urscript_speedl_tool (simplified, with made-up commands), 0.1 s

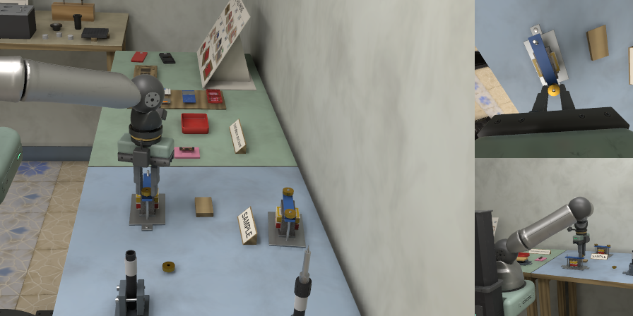R -160 662 1110, 0 100 0, 99 0 -14, 22. Base. Camera 746, 3 46 89, 100 -6 0

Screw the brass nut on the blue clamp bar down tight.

speedl(in_tool([0.000, 0.000, 0.000, 0.00, 0.00, 2.11]), a=5)
rq_move(255)
set_base([0.000, 0.000, 0.00])
